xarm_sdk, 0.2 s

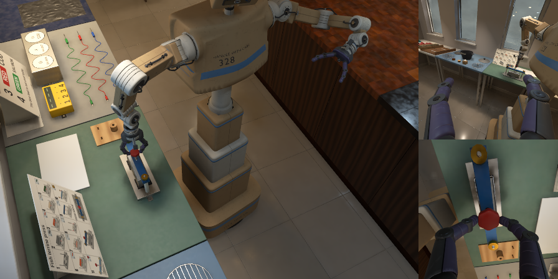R 71 -528 181, -1 -3 -100, -35 -94 3, 35, tips 0 -25 146, 0 26 146. L 348 301 449, 17 -98 -14, -96 -20 19, 126, tips 0 75 146, 0 -74 147. Base. Camera 1051 -881 1528, -49 38 -78, 59 81 3
right.set_servo_cartesian([70.6, -528.4, 181.2, 178.3, 0.0, -20.3])
right.set_gripper_position(236)
right.move_thumb(0.0, -25.3, 145.8)
right.move_index(0.0, 26.3, 146.2)
left.set_servo_cartesian([347.9, 301.1, 448.9, 125.6, -76.4, -24.7])
left.set_gripper_position(850)
left.move_thumb(0.0, 74.6, 146.0)
left.move_index(0.0, -74.1, 146.5)
base.move(0.0, 0.0, 0.0)

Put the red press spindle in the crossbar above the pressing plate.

right.set_servo_cartesian([70.5, -527.8, 176.6, 178.3, 0.0, -20.3])
right.set_gripper_position(136)
right.move_thumb(0.0, -8.8, 140.6)
right.move_index(0.0, 1.7, 138.1)
left.set_servo_cartesian([348.0, 301.1, 448.8, 125.6, -76.4, -24.6])
base.move(0.2, 0.0, 0.0)
